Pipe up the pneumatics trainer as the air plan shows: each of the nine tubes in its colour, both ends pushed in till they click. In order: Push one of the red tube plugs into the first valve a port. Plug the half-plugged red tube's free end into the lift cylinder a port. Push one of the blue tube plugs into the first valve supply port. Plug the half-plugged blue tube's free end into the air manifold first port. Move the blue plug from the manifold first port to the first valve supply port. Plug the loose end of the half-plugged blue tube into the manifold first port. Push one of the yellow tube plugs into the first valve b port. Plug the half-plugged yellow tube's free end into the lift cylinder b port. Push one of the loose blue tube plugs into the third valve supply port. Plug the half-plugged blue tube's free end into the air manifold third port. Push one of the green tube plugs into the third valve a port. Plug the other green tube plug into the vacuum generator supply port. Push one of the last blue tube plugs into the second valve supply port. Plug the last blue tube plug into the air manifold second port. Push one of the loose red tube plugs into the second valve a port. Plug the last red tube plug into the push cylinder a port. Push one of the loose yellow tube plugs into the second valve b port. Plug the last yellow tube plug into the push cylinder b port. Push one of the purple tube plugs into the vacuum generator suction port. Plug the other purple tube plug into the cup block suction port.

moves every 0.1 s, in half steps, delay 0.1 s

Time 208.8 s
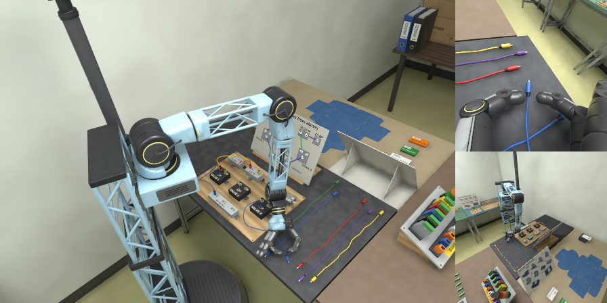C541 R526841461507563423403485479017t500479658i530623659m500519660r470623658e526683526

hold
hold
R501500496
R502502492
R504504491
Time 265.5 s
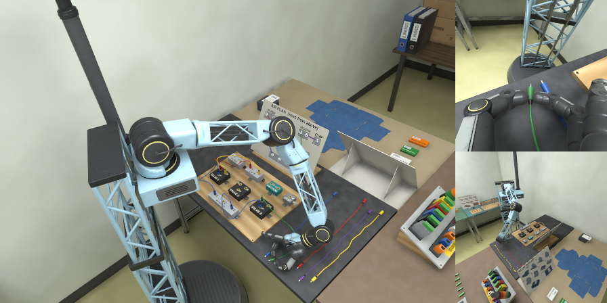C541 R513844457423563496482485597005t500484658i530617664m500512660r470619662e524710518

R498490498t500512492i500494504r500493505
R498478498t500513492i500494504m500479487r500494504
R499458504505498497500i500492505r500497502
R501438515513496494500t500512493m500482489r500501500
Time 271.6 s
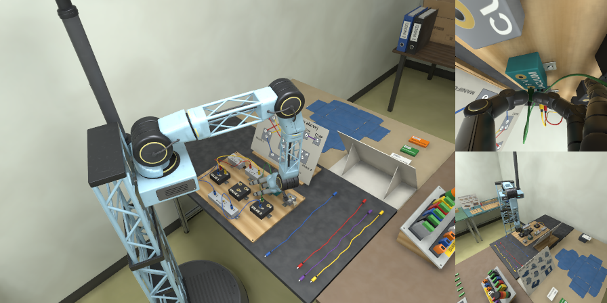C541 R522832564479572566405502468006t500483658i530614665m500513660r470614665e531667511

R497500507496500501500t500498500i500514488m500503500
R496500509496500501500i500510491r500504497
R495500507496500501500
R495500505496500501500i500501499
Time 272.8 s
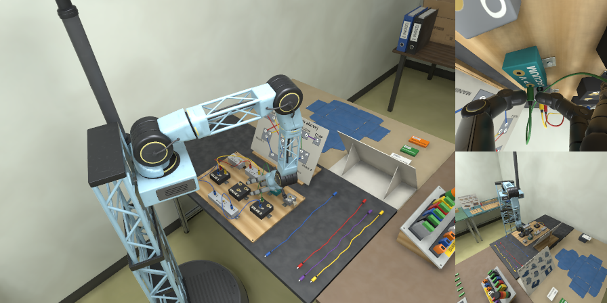C541 R520832566479574563405500468012t500481658i530626656m500517660r470625657e530665515

Rm500495500
Rt500502499i500499501m500497498r500499501
Rt500507497i500494505m500490495r500495504
Rt500511494i500493506m500484490r500493506
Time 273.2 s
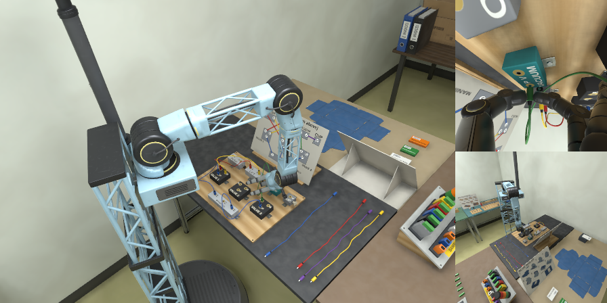C541 R520832566479574563405500468009t500481658i530625657m500513660r470625657e530665515

Rt500512493i500492506m500482489r500493506
Rt500512493i500492506m500482489r500492506
Ri500492506r500492506
R500502500t500513494i500492505m500481489r500492506
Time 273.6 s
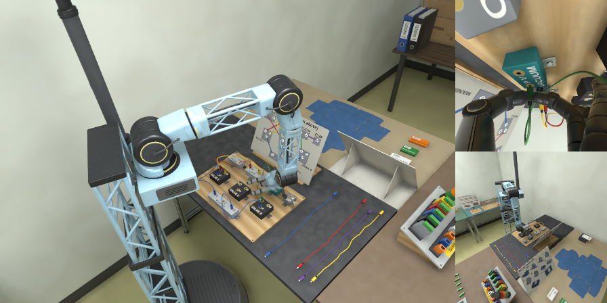C541 R520832566479574563405500468006t500483657i530616664m500512659r470617664e530666515

R500504500t500513493i500492505m500481488r500492505
R500506500i500492505m500480488r500492505
R500510500i500492505r500494504
R498514500i500492505r500493504
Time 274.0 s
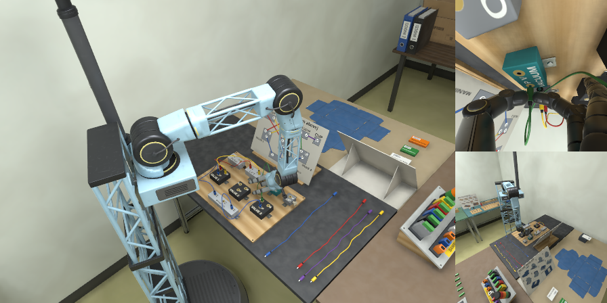C541 R520832566479574564405500468006t500483657i530606671m500512659r470606671e530666515

R498516500i500494503r500496502
R498518500
Rr500498501
R498510500i500498501r500497501
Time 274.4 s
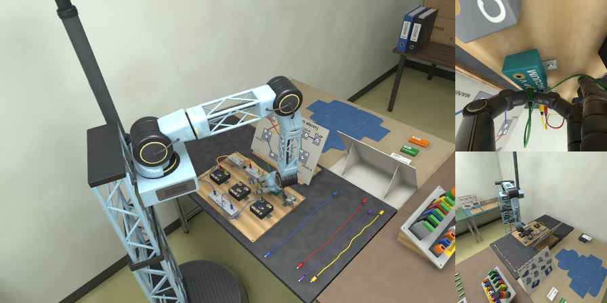C541 R520833566479574564405501468006t500483657i530597675m500512659r470600674e530667515

hold
hold
Rt500507497m500489495
R498508500t500499500i500501499m500499500r500501500
R498506500m500500501
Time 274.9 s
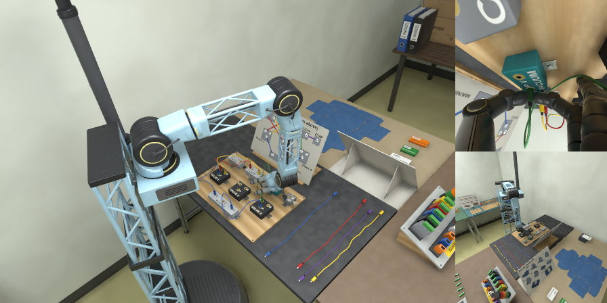C541 R521833565479574564405501468006t500483657i530596676m500512659r470598675e530667515

R498504500t500499500m500501500r500501500
Rt500499500i500501500
R500498502t500499500m500501500
R500492502t500496500m500504500
R502480500498500498500t500496500m500504500
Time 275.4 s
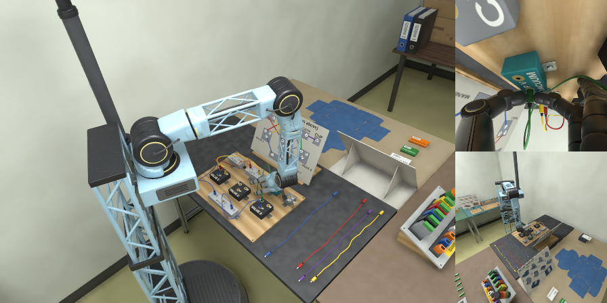C541 R520834565479574563405500468009t500481657i530597675m500514660r470599675e530667515

R504460501494502497500
R508442502487502493500t500499500i500512493m500502500r500512493e485424513
R512430502476502487500t500501500i500517490r500518488e473394523
R516426503465502481500t500501501i500516490r500519487e457380543
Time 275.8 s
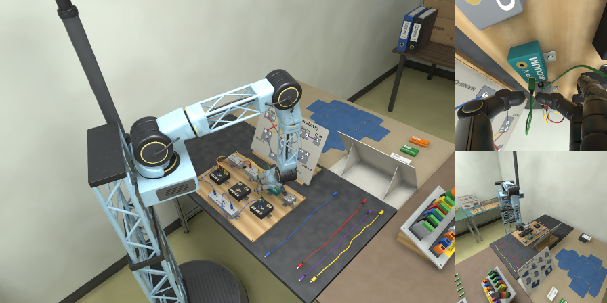C541 R522825566483579559405502469017t500477657i530603672m500518660r470605672e527652517

R514434503459502480500i500515489r500513490e439384572
R511452504457502479500i500511491r500509493
R511466504458502477500i500508493m500501500e421430601
R513472505458504477500i500505496r500503497e422446595
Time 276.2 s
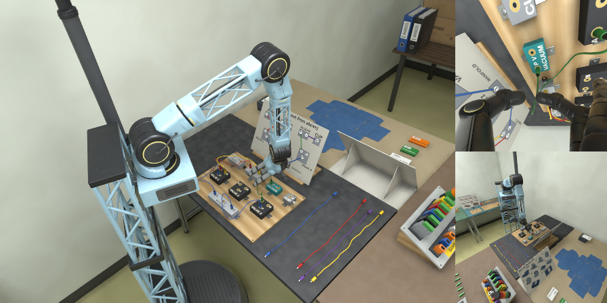C541 R525813566496593536405507469017t500478658i530621660m500518660r470623659e514633533

R514474501459504478500e423460591
R514476501461504480500r500501499e418472596
R516478501469514484500r500505496
R517480505482536488500r500505496
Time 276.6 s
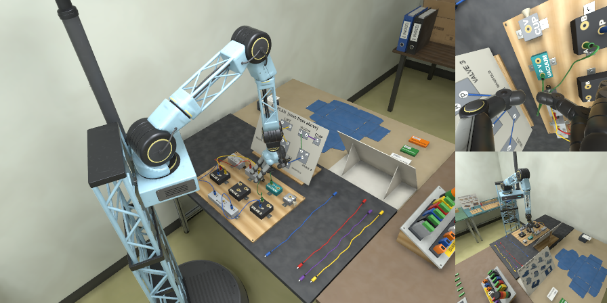C541 R528808565509599513406512469017t500478658i530625657m500519660r470621661e503627546

R522480504493558493500r500502498
R526478501499568494500
R529476499503568494500r500501499
R529474499503566494500
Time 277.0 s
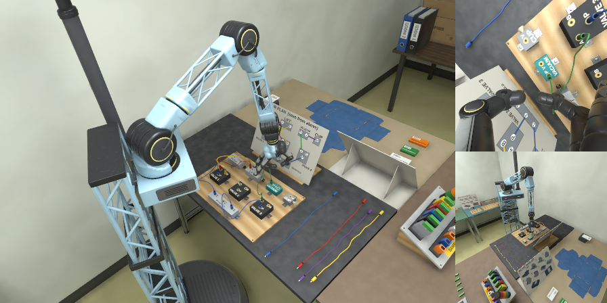C541 R532804566516599501401516503017t500478658i530625657m500519660r470623659e494624554

R531472498503566494500
R533472496505568493500
R532474494507568493500
R532476494508566491500
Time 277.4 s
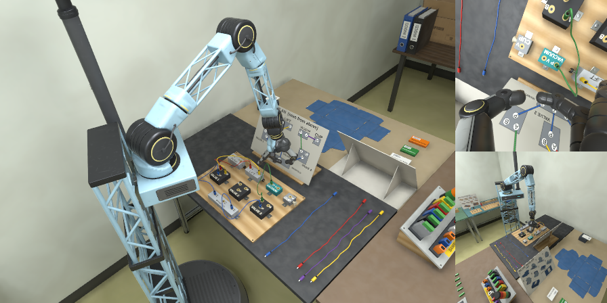C541 R539797565520598496419519555017t500478658i530625657m500519660r470623658e491620555

R532480494508564491500
R529484496510564490500
R530486494510564490500
R528488493512564488500
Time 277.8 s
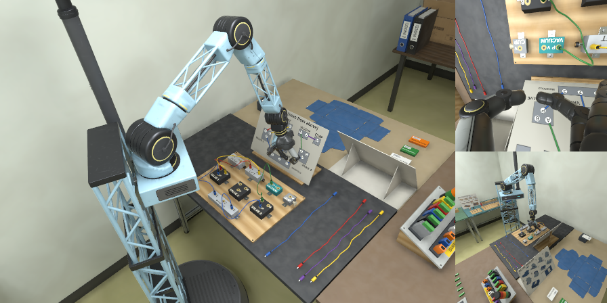C541 R545794564522597493449518584017t500478658i530625657m500519660r470624658e489619557

R528490493515564487500
R528492493517564485500
R528494493520562483500
R526494491520560483500
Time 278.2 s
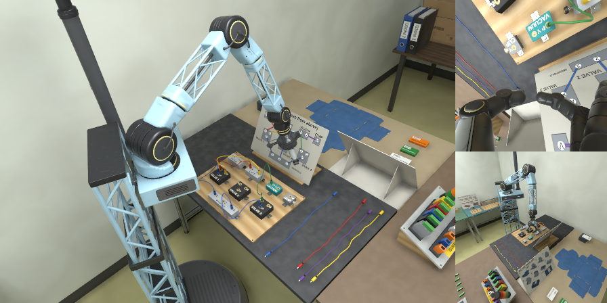C541 R551792563527596492495510599017t500478658i530625657m500519660r470624658e486620560

R524496490522558482500
R524496492524558480500
R524498490527558479500
R524500490529556479500
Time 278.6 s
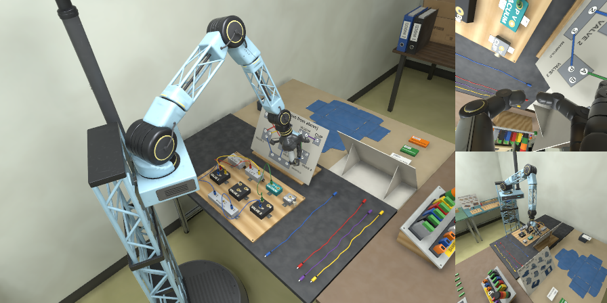C541 R557790561537593494543489590017t500478658i530625657m500519660r470624658e482623565

R525502488531554477500
R525502488533554476500e516508491
R525502488535552476500
R527504487537550477500
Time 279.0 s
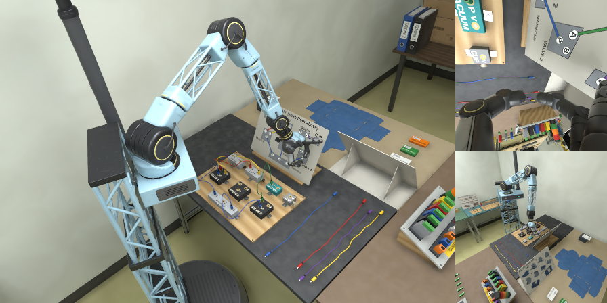C541 R563791559550587497570462560017t500478658i530625657m500519660r470624658e485624563

R529510487539548475500
R529514485541546475500
R531518486543544476500
R534524482547542479500
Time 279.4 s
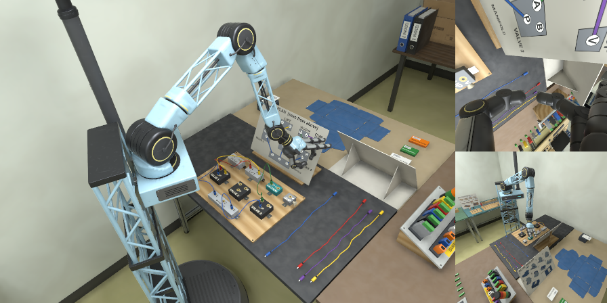C541 R568792557562579501576440525017t500478658i530625657m500519660r470624658e494627556

R536532481550538481500e584552427
R539540477552534484500e585562419
R541548477553530488500e585570410
R546562474556526495500e575580417
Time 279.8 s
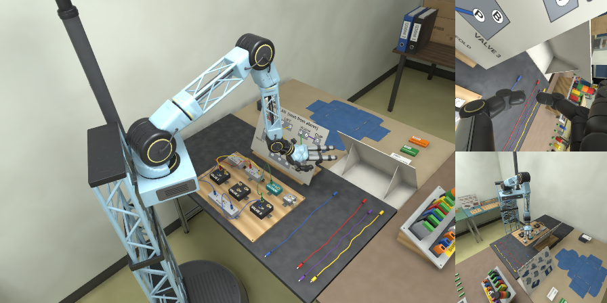C541 R577799552574567507566430475017t500478658i530625657m500519660r470624658e514640538

R550576471557522501500e562590431
R548588471557514509500e550592442
R548594471554510517500e544594441
R546598472551506520500e541598435
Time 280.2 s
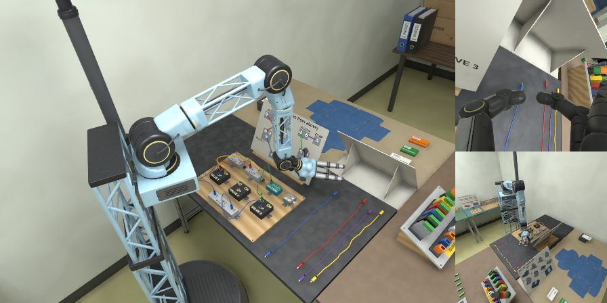C541 R586812548575563519561445443017t500478658i530625657m500519660r470624658e523654529

R544600472549504522500e535604437
R535592478541500520500e529598436
R525576487528500516500
R516554493517500509500
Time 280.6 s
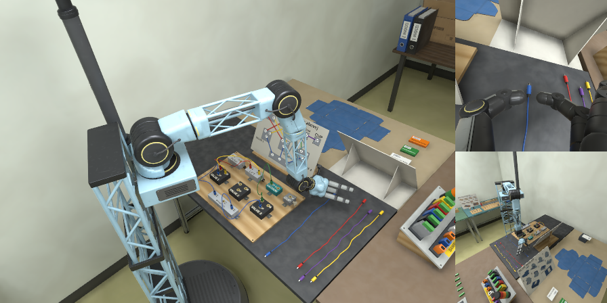C541 R596832543567564537563476426017t500478658i530625657m500519660r470624658e530674517

R509536498509498504500
R504520501
hold
R500502500
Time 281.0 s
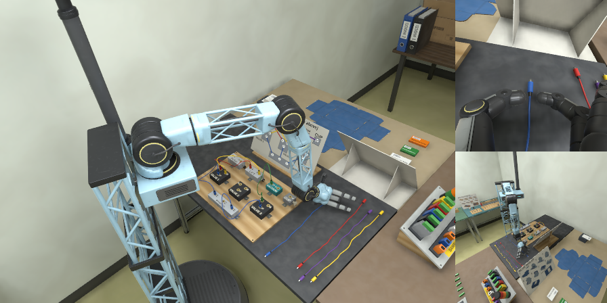C541 R598841542564563543564485425017t500478658i530625657m500519660r470624658e532684508

hold
hold
hold
hold
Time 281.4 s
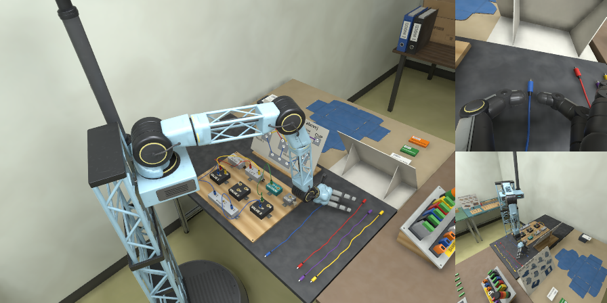C541 R598841542564563543565485425017t500478658i530625657m500519660r470624658e532684508

R504500503
R507502505
R509502506
R507504503
R507504503502502502500
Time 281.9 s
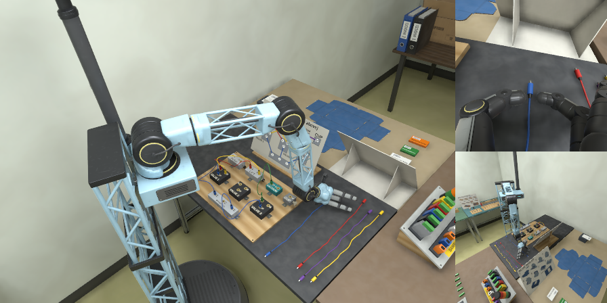C541 R599841543564563543565485425017t500478658i530625657m500519660r470624658e532685508

R507504503
R507504503500500500500
R505506505
R503508505
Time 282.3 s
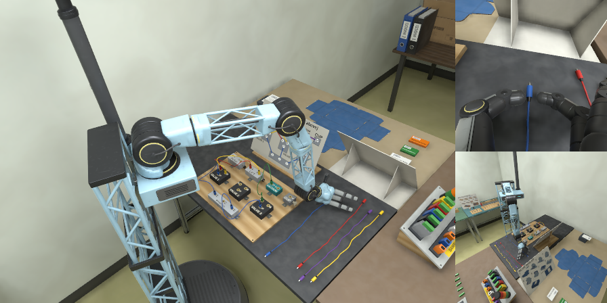C541 R601842544564564543564486425017t500478658i530625657m500519660r470624658e532686508

R504508503
R502508500
R502508500
R500510500
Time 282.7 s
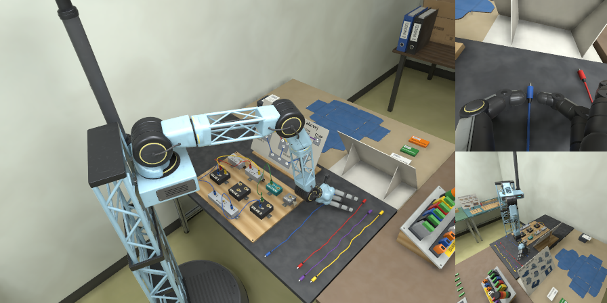C541 R602844545564564543564486425017t500478658i530625657m500519660r470624658e532688508

R500500500
Rt500500501r500501499
Rr500502498
hold
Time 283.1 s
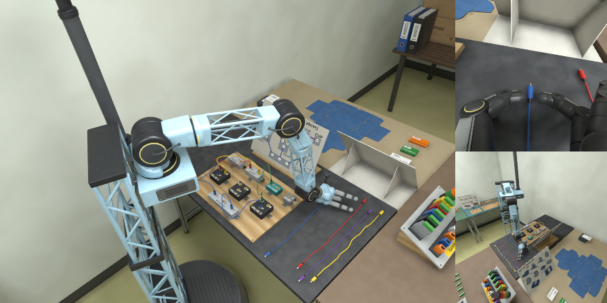C541 R602844545564564543564486425017t500479657i530625657m500519660r470624658e532688508

Rr500502498
hold
Rt500501500m500499500r500501499
Rt500504500m500495500
Rt500505500
Rm500495500
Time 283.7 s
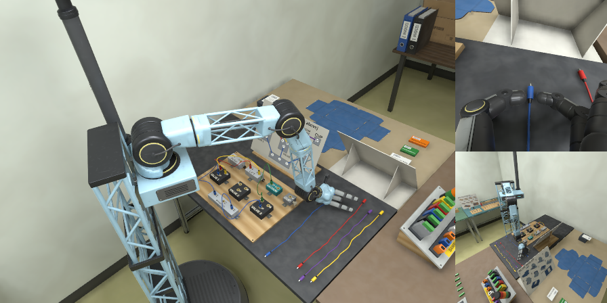C541 R602844545564564543564486425014t500480658i530625657m500518660r470623658e532688508

Rt500504500m500495500
Rt500503500m500495500
Rt500499500m500499500
Rt500503498i500498501m500493496r500500499
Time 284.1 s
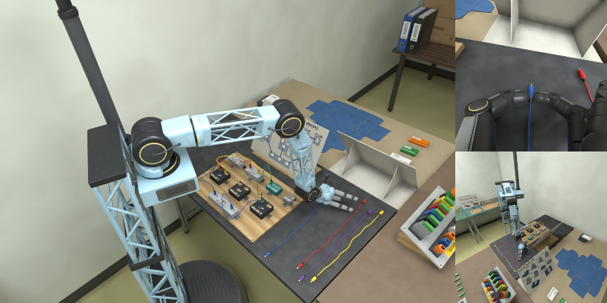C541 R602844545564564543564486425005t500484658i530625657m500513661r470623659e532688508

Rt500508495i500495504m500486491r500497503
Rt500512492i500493506m500481487r500493505
R500500500i500492506r500491507
R500492500t500513492i500492506m500479487r500492506
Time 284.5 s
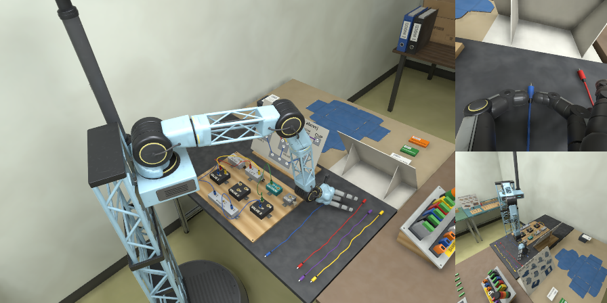C541 R602844545564564543564485425005t500484658i530620661m500513660r470621661e532688508

R500482500i500492506r500492506
R500464502499500506500i500492505r500492506
R496448501494498509500t500510494i500492505m500483490r500492505
R481430502489496516500t500508495i500492505m500487492r500492505
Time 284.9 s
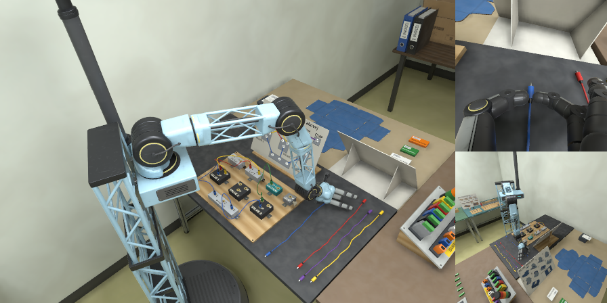C541 R601840545563565542564486425005t500484658i530610668m500512660r470612667e532683508

R462420505483496523500t500510495i500492505m500484491r500492505
R452410507479496526500t500511493i500492504m500482489r500492504e480366531
R446410508477494526500t500512493i500495502m500480488e472368531
R437410510474494530500t500513492i500497501m500479487r500496502e464368528
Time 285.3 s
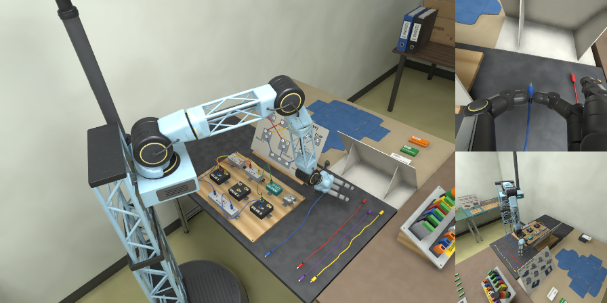C541 R595825545553577536568487428005t500484658i530600674m500512660r470602673e530660512

R425414510469494535500i500497501r500495502e459374523
R410424513464494540500i500497501e456390528
R397440515461494543500e455414534
R391454517459496543500e457440543
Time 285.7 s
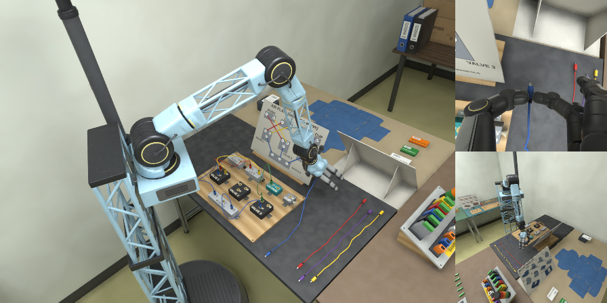C541 R576807547530594518574489434004t500484658i530595676m500512661r470595676e520631520

R385468516459498541500e462464550
R383478514462498537500e465482556
R379488517465498534500e469496557
R379494517468496530500e473506556
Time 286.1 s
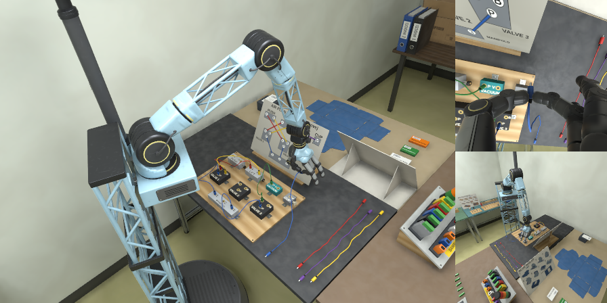C541 R555801549507600495577492437004t500484658i530595676m500512661r470595676e513626528

R381498516470494529500e475512554
R379500515472492527500
R379502517475488526500
R377504517475484524500
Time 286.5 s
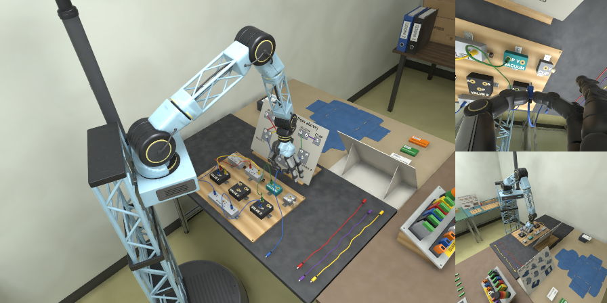C541 R530800552488596475581495441005t500484658i530595676m500512661r470595676e507627540

R377504517473478523500
R377506517471474521500e453534576
R376508519470468519500e443540585
R379522515470464517500e435554591
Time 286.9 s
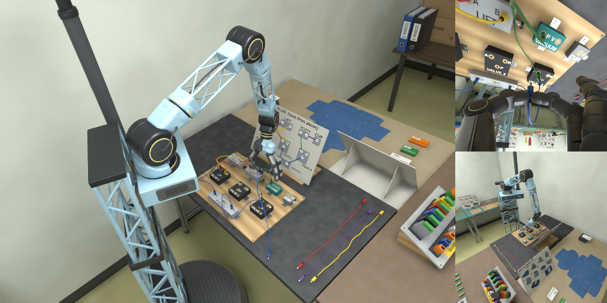C541 R501801556479586453590498457005t500484658i530595676m500512661r470595676e495633558

R387540517471464513500e431572595
R404564512476472510500e438594586
R435580508482484507500t500510494i500499501m500484490r500499501e459602563
R465582503489494504500t500507496i500498501m500489494r500497501e480598539
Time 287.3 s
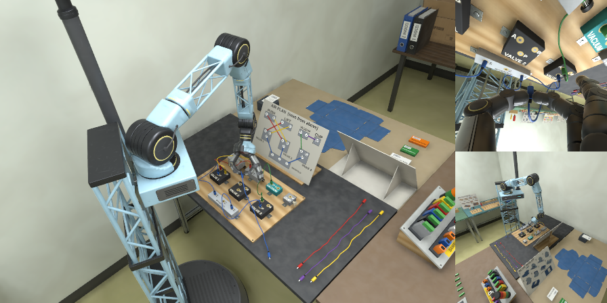C541 R481808558485575436597500477005t500484658i530595676m500512661r470595676e485645573

R484572501496498501500i500499501r500499501e494576519
R492554498t500508495m500487492
R496536499500500500500t500510494i500501500m500485491r500501499
R500520500t500509494m500486491
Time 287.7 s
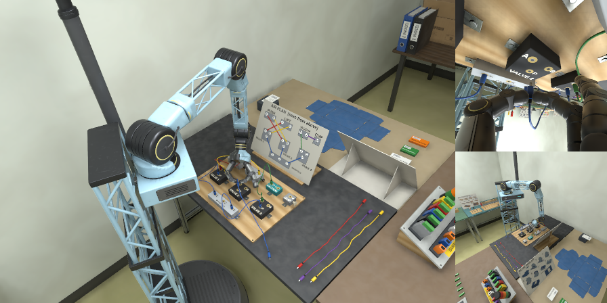C541 R476823558486571431598500480005t500484658i530594677m500512661r470594677e483662578

R500508500t500506496i500499500m500490494
R500502500i500499500
hold
Ri500501499
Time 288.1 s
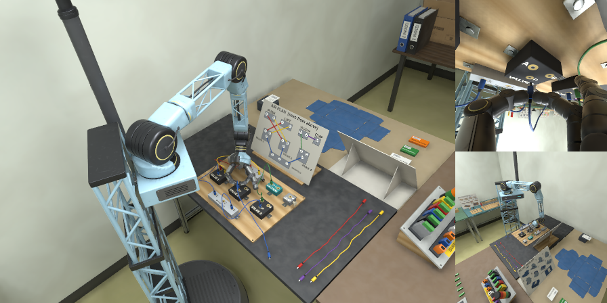C541 R476826558485571431598500480005t500484658i530593677m500512661r470594676e482665579

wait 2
R500500500
R498502502
R497504504
R497506504
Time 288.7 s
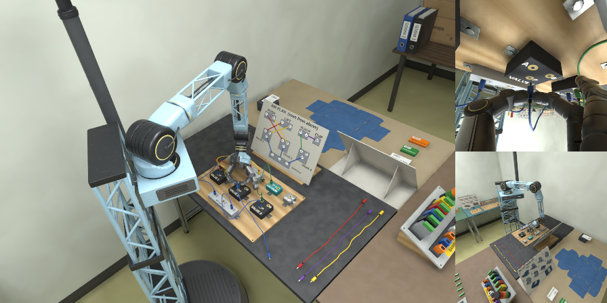C541 R476826559485571431598500480005t500484658i530594676m500512661r470594676e482665579

R500506502
R500508500
R500510498
R500510498
